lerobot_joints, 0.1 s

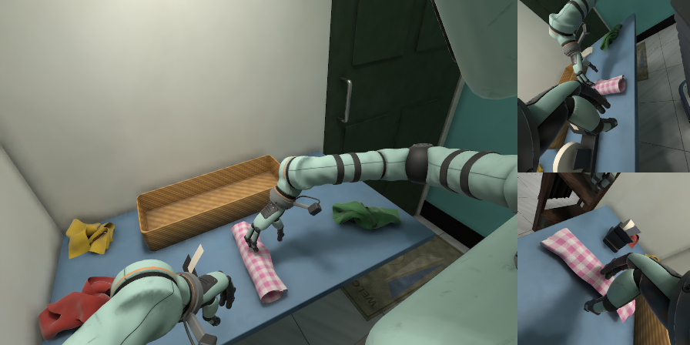R joints 71 35 -61 93 97 -68 2, 487 29 834, 0 0 -100, 14 99 0, 55, tips 12 5 105, 18 73 105, 3 73 105. L joints 21 80 -14 144 95 -69 27, 347 207 898, -1 0 -100, -57 82 0, 20, tips 13 -23 104, 18 -56 105, 3 -55 105. Torso joints 198. Base. Camera 64 246 1370, 74 -37 -56, -49 -87 -8
{"right_j1.pos": 70.5, "right_j2.pos": 34.5, "right_j3.pos": -60.5, "right_j4.pos": 93.3, "right_j5.pos": 96.5, "right_j6.pos": -67.7, "right_j7.pos": 1.8, "right_grip.pos": 68, "right_thumb_x.pos": 12.3, "right_thumb_y.pos": 5.3, "right_thumb_z.pos": 104.7, "right_index_x.pos": 17.9, "right_index_y.pos": 72.5, "right_index_z.pos": 105.5, "right_middle_x.pos": 3.3, "right_middle_y.pos": 72.8, "right_middle_z.pos": 105.3, "left_j1.pos": 20.6, "left_j2.pos": 79.9, "left_j3.pos": -13.9, "left_j4.pos": 144.1, "left_j5.pos": 94.9, "left_j6.pos": -69.3, "left_j7.pos": 26.9, "left_grip.pos": 25, "left_thumb_x.pos": 12.8, "left_thumb_y.pos": -23.2, "left_thumb_z.pos": 104.4, "left_index_x.pos": 17.7, "left_index_y.pos": -55.8, "left_index_z.pos": 105.3, "left_middle_x.pos": 3.1, "left_middle_y.pos": -55.3, "left_middle_z.pos": 104.9, "t1.pos": 197.8, "forward.pos": 0.0, "left.pos": 0.0, "turn_left.pos": 0.0}

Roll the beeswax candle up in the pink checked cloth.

{"right_j1.pos": 71.2, "right_j2.pos": 33.4, "right_j3.pos": -60.7, "right_j4.pos": 92.3, "right_j5.pos": 96.3, "right_j6.pos": -67.8, "right_j7.pos": 2.2, "right_grip.pos": 68, "right_thumb_x.pos": 12.4, "right_thumb_y.pos": 5.2, "right_thumb_z.pos": 104.7, "right_index_x.pos": 17.9, "right_index_y.pos": 72.8, "right_index_z.pos": 105.5, "right_middle_x.pos": 3.3, "right_middle_y.pos": 73.0, "right_middle_z.pos": 105.4, "left_j1.pos": 20.6, "left_j2.pos": 80.0, "left_j3.pos": -13.9, "left_j4.pos": 144.1, "left_j5.pos": 94.9, "left_j6.pos": -69.3, "left_j7.pos": 26.9, "left_grip.pos": 25, "left_thumb_x.pos": 12.8, "left_thumb_y.pos": -23.3, "left_thumb_z.pos": 104.4, "left_index_x.pos": 17.8, "left_index_y.pos": -56.2, "left_index_z.pos": 105.0, "left_middle_x.pos": 3.1, "left_middle_y.pos": -55.3, "left_middle_z.pos": 105.0, "t1.pos": 197.8, "forward.pos": 0.1, "left.pos": 0.0, "turn_left.pos": 0.0}
